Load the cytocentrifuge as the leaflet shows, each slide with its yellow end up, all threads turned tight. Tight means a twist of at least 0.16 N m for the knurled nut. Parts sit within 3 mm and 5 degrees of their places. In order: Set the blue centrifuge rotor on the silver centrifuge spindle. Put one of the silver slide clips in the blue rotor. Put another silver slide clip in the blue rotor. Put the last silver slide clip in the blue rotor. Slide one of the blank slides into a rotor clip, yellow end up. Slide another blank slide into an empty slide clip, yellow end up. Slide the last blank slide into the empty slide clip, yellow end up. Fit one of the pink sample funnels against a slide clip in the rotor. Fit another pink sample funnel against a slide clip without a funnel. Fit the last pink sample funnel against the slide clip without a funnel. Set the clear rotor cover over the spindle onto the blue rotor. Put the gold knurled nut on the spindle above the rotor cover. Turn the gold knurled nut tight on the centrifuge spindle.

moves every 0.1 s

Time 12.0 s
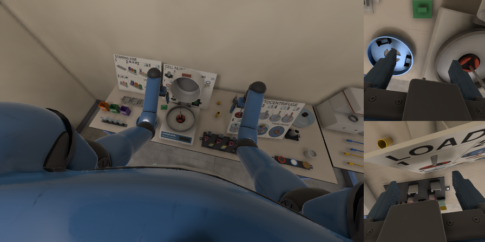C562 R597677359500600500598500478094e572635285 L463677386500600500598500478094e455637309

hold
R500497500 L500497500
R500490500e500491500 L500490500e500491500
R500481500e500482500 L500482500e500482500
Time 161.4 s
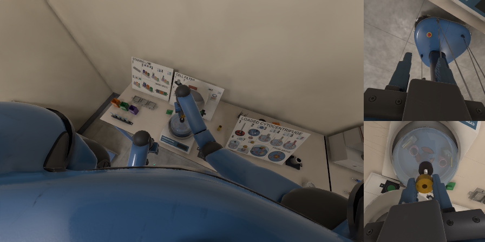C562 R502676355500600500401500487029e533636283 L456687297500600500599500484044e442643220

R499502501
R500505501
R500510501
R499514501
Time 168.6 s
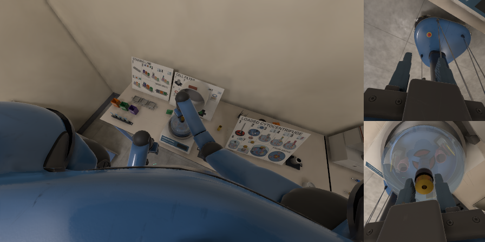C562 R501689356500600500578499562037e533636283 L456687297500600500599500484044e443643220

R500500500500443500500
R499500500500443500500
R500500500500443500500
R500499500500443500500
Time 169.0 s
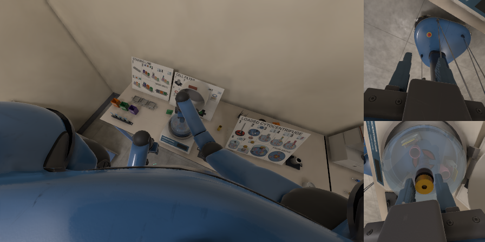C562 R501689356500600500502500600037e534636283 L456687297500600500599500484044e443643220

R500500500500443500500
R500500500500443500500
R500500500500443500500
R500499500500443500500
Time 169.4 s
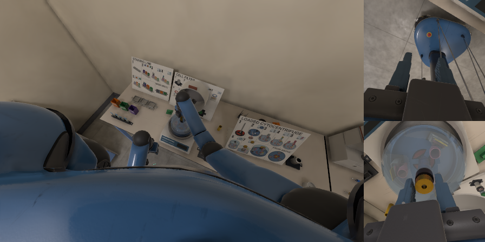C562 R501689356499600500424500565037e534636283 L456687297500600500599500484044e443643220

R500499499500443500500
R500500499500443500500
R500500500500447500463
R500500500500467500500
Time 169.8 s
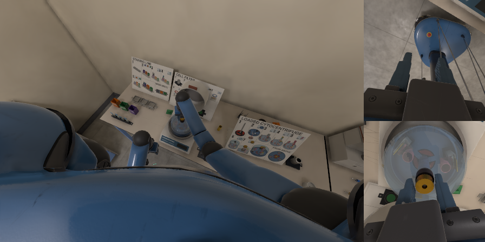C562 R501689356500600500400500491037e534636283 L456687297500600500599500484044e443643220

R500500500
hold
hold
hold
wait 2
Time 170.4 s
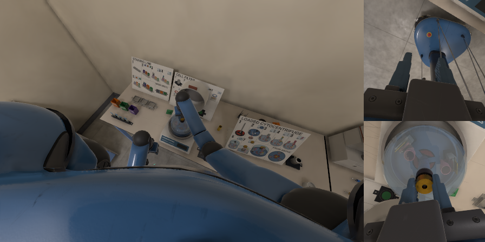C562 R501689356500600499401500487029e533636283 L456687297500600500599500484044e443643220

R500499500500524500500
R500499500500549500500
R500499500500556499500
R500500500500556499500
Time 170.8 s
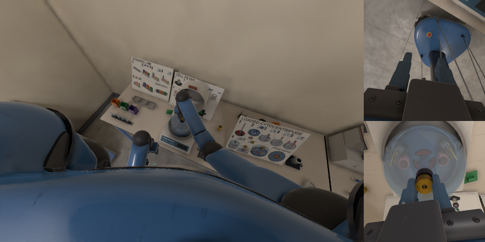C562 R501689356500600499410500544029e533636283 L456687297500600500599500484044e443643220

R500500500500557499500
R500500500500558499500
R500500500500557499500
R500500500500557499500
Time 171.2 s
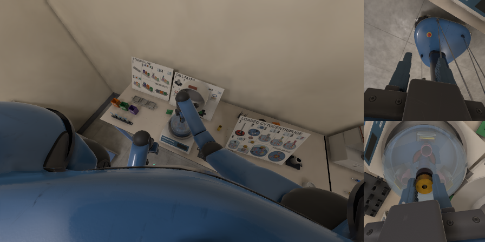C562 R501690356500600500476500597029e533636283 L456687297500600500599500484044e443643220

R500500500500557499500
R500500500499557499500
R500500500499557500500
R500500500500557500500
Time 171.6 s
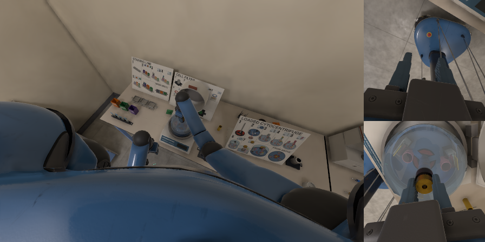C562 R501690356500600500560500580029e533636283 L456687297500600500599500484044e443643220

R500500500500557500500
R500500500499557500500
R500500500499557500500
R500500501500557500500
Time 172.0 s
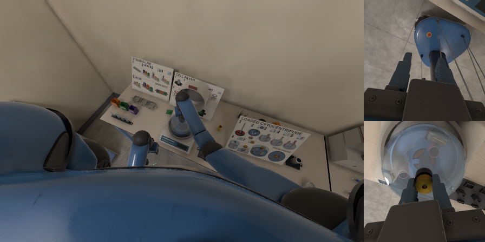C562 R501690356500600499600500505029e533636283 L456687297500600500599500484044e443643220

R500500501500558499500
R500500501500558499500
R500500501500557500500
R500500500500557499500
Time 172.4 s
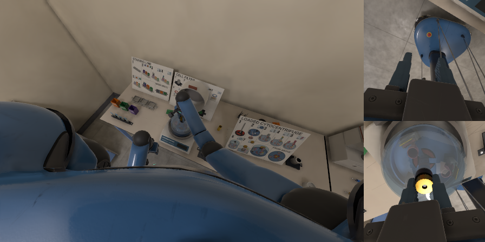C562 R501690356499600499567500426029e534636283 L456687297500600500599500484044e443643220

R500500500500557499500
R500500500500557499500
R500500500500557499500
R500500500499557500500
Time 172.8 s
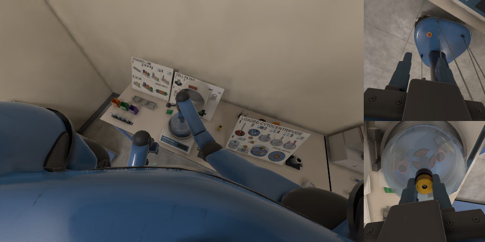C562 R501690356499600500486500401029e534636283 L456687297500600500599500484044e443643220

R500500500499557500500
R500500500499553499510
R500500500499533500509
R500500500500511500500
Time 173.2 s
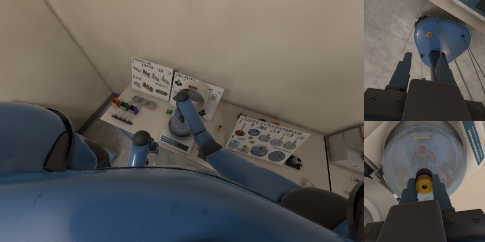C562 R501690356499600500424499435029e534636283 L456687297500600500599500484044e443643220

hold
hold
hold
R500499500500496500500
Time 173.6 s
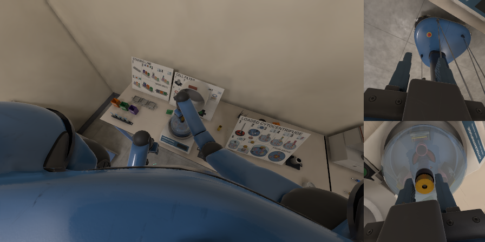C562 R501690356500600500423500436038e534636283 L456687297500600500599500484044e443643220

R500499500500476500500
R500500500500454500500
R500500499500444500500
R500500499500443500500
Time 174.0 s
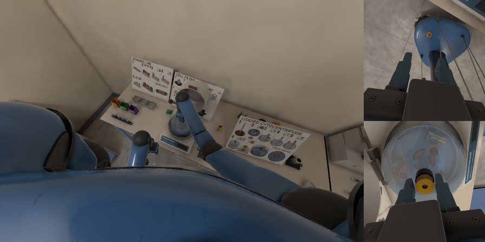C562 R501690356500600500472500404038e534636283 L456687297500600500599500484044e443643220

R500500500499443500500
R500500500499443501500
R500499500500443501500
R501499500501443500500
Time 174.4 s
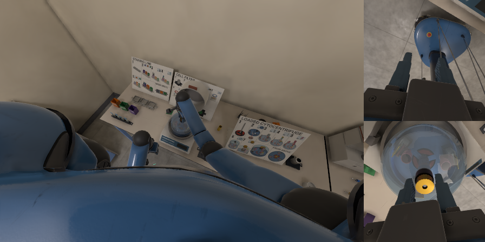C562 R501690356500600499556499417038e534636283 L456687297500600500599500484044e443643220

R500500500500443500500
R500500500499443500500
R500499500500443501500
R500499500500443501500
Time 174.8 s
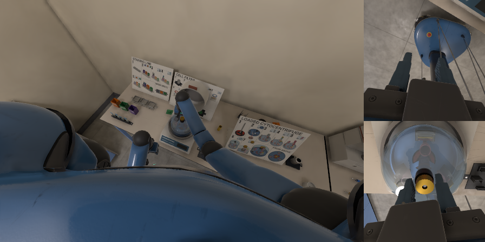C562 R501690356500600499600500491038e533636283 L456687297500600500599500484044e443643220

R500500500500443500500
R500500500500443500500
R500500500500443500500
R500500500500443501500
